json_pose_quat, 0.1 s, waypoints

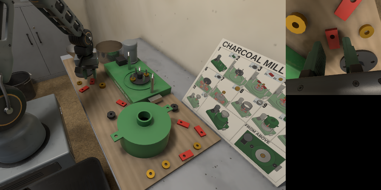R 350 270 59, 0 0 -100, -93 37 0, 32. Base. Camera 243 -420 521, 37 64 -67, 87 -50 1
{"arm": {"position": [0.350, 0.270, 0.059], "rotation": [0.001, -0.561, 0.828, 0.002], "gripper": 0.032}, "base": [0.000, 0.000, 0.000]}

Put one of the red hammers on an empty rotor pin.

{"arm": {"position": [0.351, 0.271, 0.035], "rotation": [0.001, -0.558, 0.830, 0.001]}}
